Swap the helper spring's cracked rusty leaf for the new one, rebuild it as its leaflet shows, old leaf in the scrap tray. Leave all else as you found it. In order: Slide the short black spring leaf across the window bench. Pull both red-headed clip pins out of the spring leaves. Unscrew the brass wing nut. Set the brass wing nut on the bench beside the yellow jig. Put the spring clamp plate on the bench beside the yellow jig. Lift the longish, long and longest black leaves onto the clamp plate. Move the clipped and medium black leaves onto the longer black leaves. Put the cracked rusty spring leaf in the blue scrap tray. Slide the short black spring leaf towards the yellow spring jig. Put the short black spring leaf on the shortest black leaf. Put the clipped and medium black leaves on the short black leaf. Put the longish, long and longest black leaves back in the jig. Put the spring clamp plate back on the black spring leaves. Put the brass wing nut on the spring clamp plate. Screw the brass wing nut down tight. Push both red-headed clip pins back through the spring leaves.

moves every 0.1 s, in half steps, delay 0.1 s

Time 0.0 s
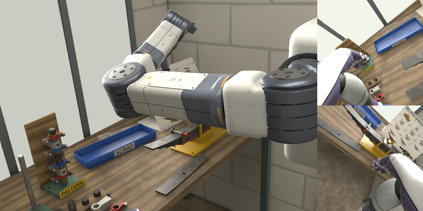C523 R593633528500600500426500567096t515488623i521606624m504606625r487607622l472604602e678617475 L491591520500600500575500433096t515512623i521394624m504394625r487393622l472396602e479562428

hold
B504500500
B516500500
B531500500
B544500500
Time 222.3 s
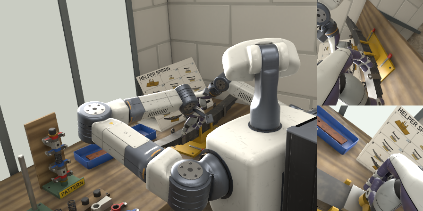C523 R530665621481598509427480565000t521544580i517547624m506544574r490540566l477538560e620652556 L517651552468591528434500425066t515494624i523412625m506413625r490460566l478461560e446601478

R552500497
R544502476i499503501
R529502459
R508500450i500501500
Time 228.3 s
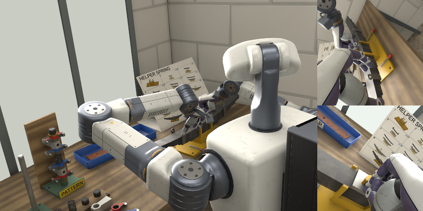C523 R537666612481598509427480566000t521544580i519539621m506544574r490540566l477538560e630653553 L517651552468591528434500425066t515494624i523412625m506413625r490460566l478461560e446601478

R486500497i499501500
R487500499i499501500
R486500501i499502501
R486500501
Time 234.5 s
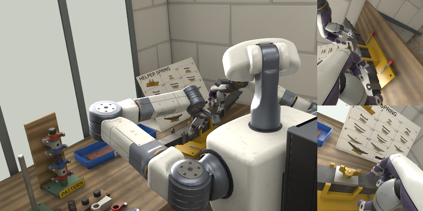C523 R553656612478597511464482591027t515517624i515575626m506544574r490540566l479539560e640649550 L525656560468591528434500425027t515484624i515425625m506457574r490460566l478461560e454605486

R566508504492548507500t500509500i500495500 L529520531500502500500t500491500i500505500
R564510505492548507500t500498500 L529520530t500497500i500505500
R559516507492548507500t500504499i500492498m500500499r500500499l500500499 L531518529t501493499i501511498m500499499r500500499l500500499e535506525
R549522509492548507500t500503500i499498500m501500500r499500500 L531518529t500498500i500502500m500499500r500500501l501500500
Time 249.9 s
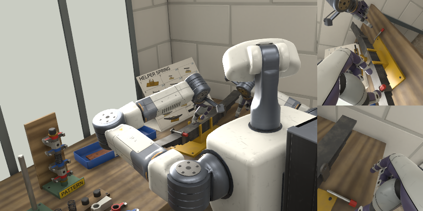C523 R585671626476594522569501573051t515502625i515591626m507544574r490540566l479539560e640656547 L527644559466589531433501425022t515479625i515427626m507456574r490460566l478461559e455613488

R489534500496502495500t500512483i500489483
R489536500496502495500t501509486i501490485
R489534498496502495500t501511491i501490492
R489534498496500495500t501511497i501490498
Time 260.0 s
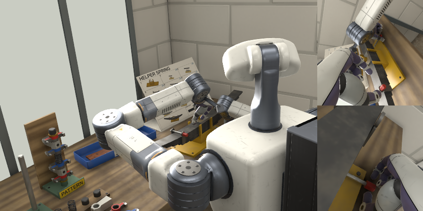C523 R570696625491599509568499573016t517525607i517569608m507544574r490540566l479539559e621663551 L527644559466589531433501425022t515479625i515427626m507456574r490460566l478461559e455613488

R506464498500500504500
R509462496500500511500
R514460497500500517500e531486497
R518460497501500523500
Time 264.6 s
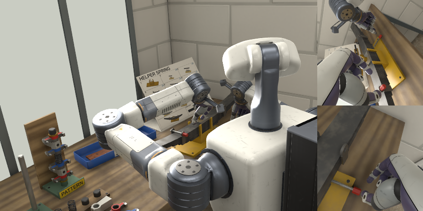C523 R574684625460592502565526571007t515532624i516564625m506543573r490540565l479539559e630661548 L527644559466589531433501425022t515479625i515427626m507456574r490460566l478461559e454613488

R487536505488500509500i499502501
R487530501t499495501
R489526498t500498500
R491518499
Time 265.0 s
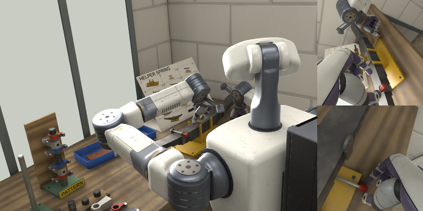C523 R571691625455589496563535569011t515529624i515565625m506543574r490540566l478539560e628664548 L527644559466589531433501425022t515479625i515427626m507456574r490460566l478461559e454613488

R496510500
R498506501
hold
R500500500
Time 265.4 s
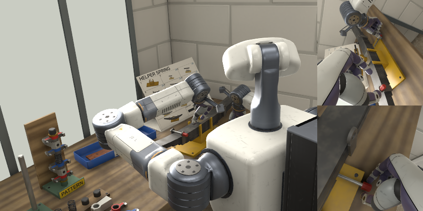C523 R570693625455589496563535569011t515528624i515565625m506543574r490540566l478539560e627664548 L527644559466589531433501425022t515479625i515427626m507456574r490460566l478461559e454613488

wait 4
R500498500
hold
hold
hold
Rt500505500i500495500
hold
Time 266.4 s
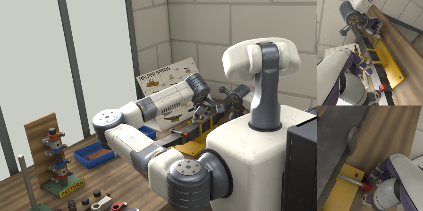C523 R570693625455589496563534569011t515528624i515565625m506543574r490540566l478539560e627664548 L527644559466589531433501425022t515479625i515427626m507456574r490460566l478461559e454613488

Rt500505500i501495500
Rt500504500i501495500
Rt500504500i501495500
Rt500503499i500496499l501500499
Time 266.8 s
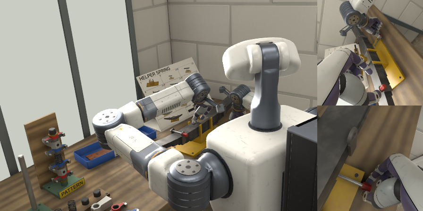C523 R570693625455589496563534569003t515533625i516560626m506543574r490540566l478539560e627664548 L527644559466589531433501425022t515479625i515427626m507456574r490460566l478461559e454613488

Rt501509497i501491496m500500498r500500498l501500498
Rt502516494i503485493m500500497r500500497l501500497
Rt502517494i503484494m500500497r500500497
Rm500500497r500500497l501500497
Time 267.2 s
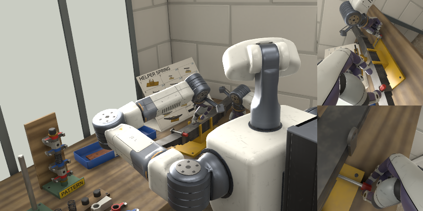C523 R570693625455589496563534569001t515535624i517558625m506544572r490540564l479539558e627664548 L527644559466589531433501425022t515479625i515427626m507456574r490460566l478461559e454613488

Rm500500497r500500497
Ri502484494m500500497r500500497l500500498
Rm500500497r500500497l500500498
hold
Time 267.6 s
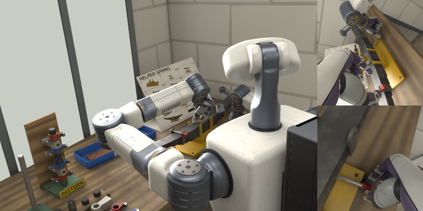C523 R570693625455589496563534569001t515535624i516558625m506544568r490540560l479539555e627664548 L527644559466589531433501425022t515479625i515427626m507456574r490460566l478461559e454613488

R500498500m500500497r500501497l500501498
R500494500
R505490496504500499500m500500497l500501498
R511486489510500494500
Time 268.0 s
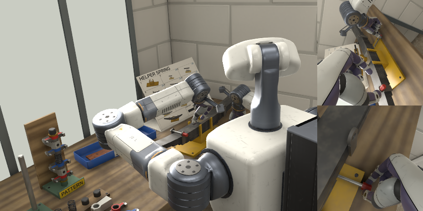C523 R570692625455589497563534569001t515535624i516558625m507544565r490541557l479540552e628664548 L527644559466589531433501425022t515479625i515427626m507456574r490460566l478461559e454613488

R518484480516502487500m500501498r499501499l500501499
R523484472522502481500e542496486
R527484470526502479500
R530482471526502479500r500502499
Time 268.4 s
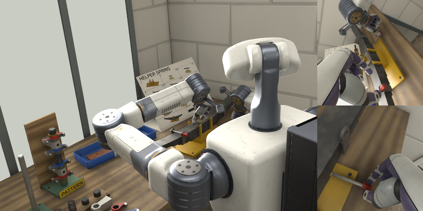C523 R574689621465593509567518572002t515535624i516558625m507545563r490542556l478541551e636663545 L527644559466589531433501425022t515479625i515427626m507456574r490460566l478461559e455613488

R528474483522502485500
R528460500513502490500
R528448517507502495500
R528440528
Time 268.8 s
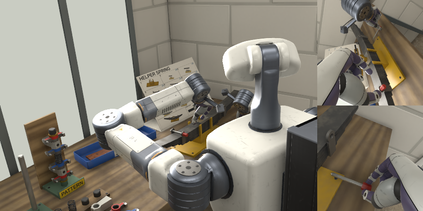C523 R581682620475594523569501572002t515535624i516558625m507545563r490543556l478541551e641661544 L527644559466589531433501425022t515479625i515427626m507456574r490460566l478461559e455613488

R524440529
R515446527
R504458520
R497474514
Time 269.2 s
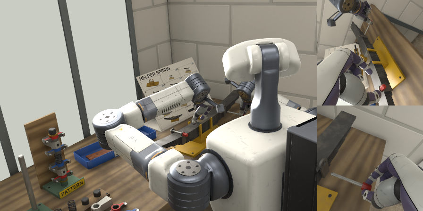C523 R585671625475594523569501572002t515535624i516558625m507545563r490543556l478541551e639656547 L527644559466589531433501425022t515479625i515427626m507456574r490460566l478461559e455613488

R497488508
hold
hold
hold
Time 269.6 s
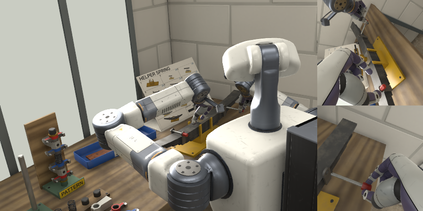C523 R584668627475594523569501572002t515535624i516558625m507545563r490543556l478541551e638656548 L527644559466589531433501425022t515479625i515427626m507456574r490460566l478461559e455613488

R498500501
R495500504500498500500
R493500505
R491500505
R491500505
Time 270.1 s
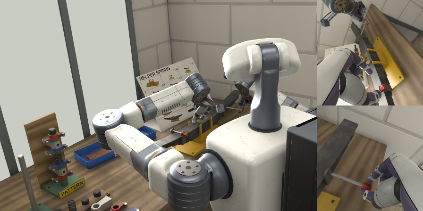C523 R583668628475594523569501573002t515535624i516558625m507545563r490543556l478541551e637656549 L527644559466589531433501425022t515479625i515427626m507456574r490460566l478461559e455613488

R492500507
R494500507
R496500506
R497500503
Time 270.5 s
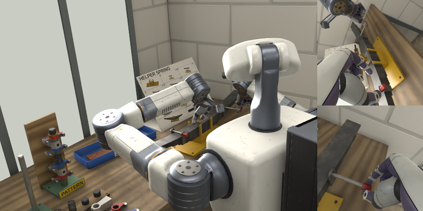C523 R582668629475594523569501573002t515535624i516558625m507545563r490543556l478541551e635656550 L527644559466589531433501425022t515479625i515427626m507456574r490460566l478461559e455613488

hold
hold
hold
R495500504
R487500510
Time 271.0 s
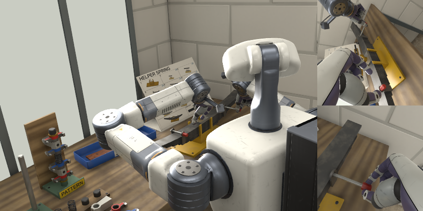C523 R581668629475594523569501573002t515535624i516558625m507545563r490543556l478541551e634656550 L527644559466589531433501425022t515479625i515427626m507456574r490460566l478461559e455613488

R479500517e480494510
R476500522
R475498523
R475498523
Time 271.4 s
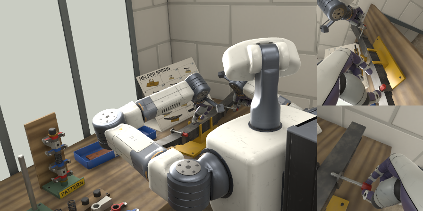C523 R577668633475594523569501573002t515535624i516558625m507545563r490543556l478541551e629655552 L527644559466589531434500425022t515479625i515427626m507456574r490460566l478461559e454613488

R479500519
R484500513
R492500507
R497498503503500501500
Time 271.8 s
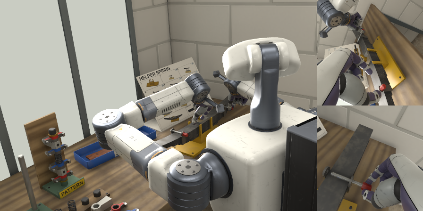C523 R573668636475594523569501573002t515535624i516558625m507545563r490543556l478541551e624655554 L527644559466589531433500425022t515479625i515427626m507456574r490460566l478461559e455613488

hold
hold
R498500501
R497500503
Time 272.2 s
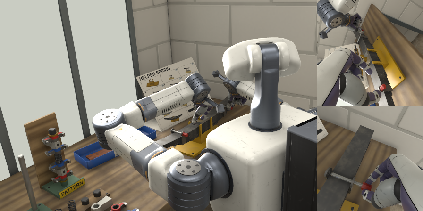C523 R573668637474594524569500573002t515535624i516558625m507545563r490543556l478541551e625655554 L527644559466589531433501425022t515479625i515427626m507456574r490460566l478461559e454613488

R492500507
R490500508500498500500
R487500511
R487500511
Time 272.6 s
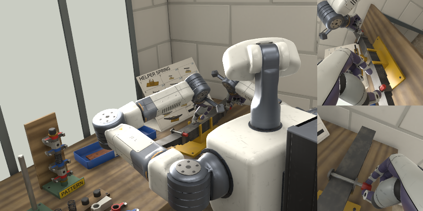C523 R571668638474594524568500573002t515535624i516558625m507545563r490543556l478541551e622654555 L527644559466589531433501425022t515479625i515427626m507456574r490460566l478461559e454613488

R487500510
R490500508
hold
hold
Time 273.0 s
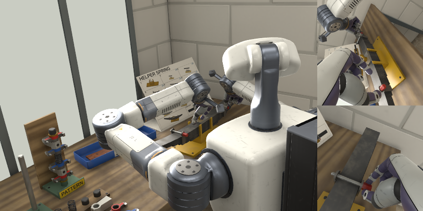C523 R569668640474594523568500573002t515535624i516558625m507545563r490543556l478541551e620654555 L527644559466589531433501425022t515479625i515427626m507456574r490460566l478461559e455613488

hold
R496500501
hold
Rt502508497i502492497
Rt501500500i500499500
Rt500498500i500502500
Rt500496500i499504500
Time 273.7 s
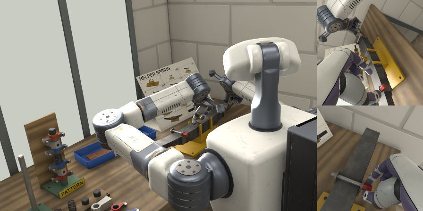C523 R569668640474594524568500573003t514534624i516559626m507545563r490543556l478541551e620654555 L527644559466589531433501425022t515479625i515427626m507456574r490460566l478461559e454613488

Rt500490500i499510500m500500502r500499502l500499502
Rt500489500i499513500m500497504r500497503l501497503
Rt501492500i500509500m500500505r500499505l500498505
Ri500503500m500500506r500499503
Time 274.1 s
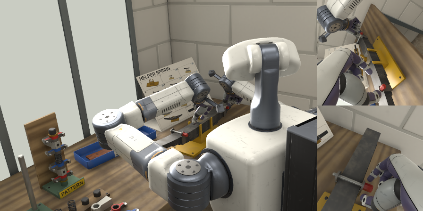C523 R569668640474594524568500573020t514523624i515572625m507543567r490541559l478539554e620654555 L527644559466589531433501425022t515479625i515427626m507456574r490460566l478461559e454613488

Rm500500506r500500502l500500502
Rm500500505r500500502l501500502
Rr500500502
Rm499500502r500500502l501500502
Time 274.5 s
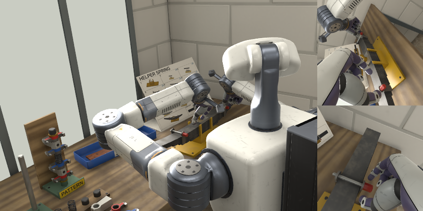C523 R569668640474594524568500573021t515522624i515572626m507544573r490541563l479539558e620654555 L527644559466589531433501425022t515479625i515427626m507456574r490460566l478461559e454613488

R502498499r500500502l500500502
R504492499m500500501r500500502
R505482496r500500502
R508472493
R519462488r500499501
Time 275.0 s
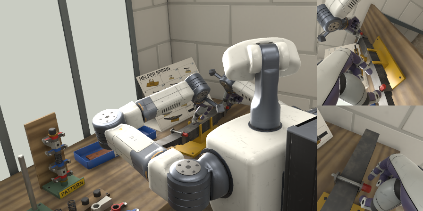C523 R570666640474594524568500573021t515521624i515572626m506543574r490541565l478539559e620653556 L527644559466589531433501425022t515479625i515427626m507456574r490460566l478461559e454613488

R530454484
R543448479
R554442475e549478494
R560442472e553474492
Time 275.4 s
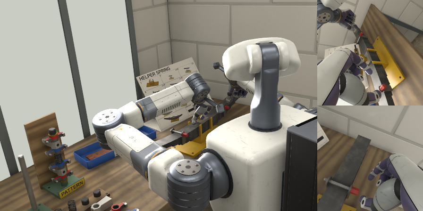C523 R577656636474594524568500573021t515521624i515572626m506543574r490540566l478539559e628650555 L527644559466589531433501425022t515479625i515427626m507456574r490460566l478461559e454613488

R560444472
R551454476
R535468484
R521482492
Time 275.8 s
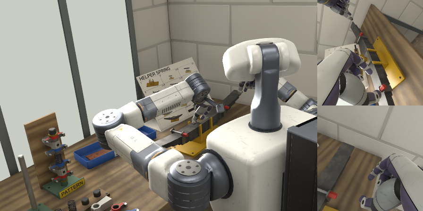C523 R588645631474594524568500573021t515521624i515572626m506543574r490540566l478539559e636646553 L527644559466589531433501425022t515479625i515427626m507456574r490460566l478461559e454613488

hold
hold
R498500501
hold
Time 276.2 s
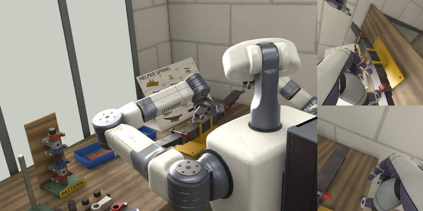C523 R590644630474594524568500573021t515521624i515572626m506543574r490540566l478539559e636645553 L527644559466589531433501425022t515479625i515427626m507456574r490460566l478461559e455613488

R500500500
hold
hold
hold
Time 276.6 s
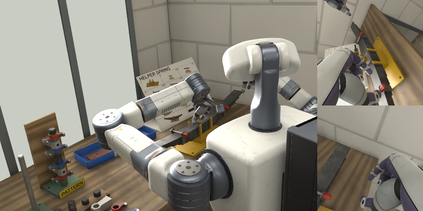C523 R590644630474594524568500573021t515521624i515572626m506543574r490540566l478539559e636645553 L527644559466589531433501425022t515479625i515427626m507456574r490460566l478461559e455613488

hold
hold
hold
hold
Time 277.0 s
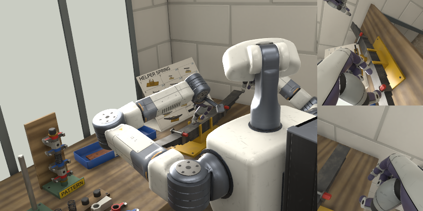C523 R590644630474594524568500573021t515521624i515572626m506543574r490540566l478539559e636645553 L527644559466589531433501425022t515479625i515427626m507456574r490460566l478461559e455613488

done
